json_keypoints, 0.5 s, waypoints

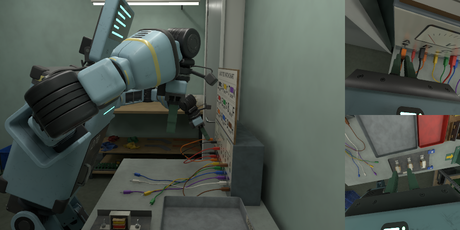R 394 -344 350, -12 1 -99, -1 -100 0, 25. L 576 307 135, 50 -2 -86, -2 -100 1, 11. Base. Camera 398 -988 508, 0 98 -19, 100 0 0
{"right": {"points": [407.9, -344.5, 469.3, 394.3, -321.4, 350.2, 393.8, -366.2, 350.0]}, "left": {"points": [515.3, 309.9, 239.1, 575.5, 292.0, 135.7, 576.1, 322.7, 135.3]}, "base": [0.0, 0.0, 0.000]}

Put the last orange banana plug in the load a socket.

{"right": {"points": [409.7, -344.3, 468.8, 395.9, -321.3, 349.7, 395.4, -366.0, 349.5]}, "left": {"points": [525.8, 310.2, 237.5, 586.6, 297.7, 134.3, 587.0, 317.7, 134.1]}, "base": [0.1, 0.0, 0.000]}
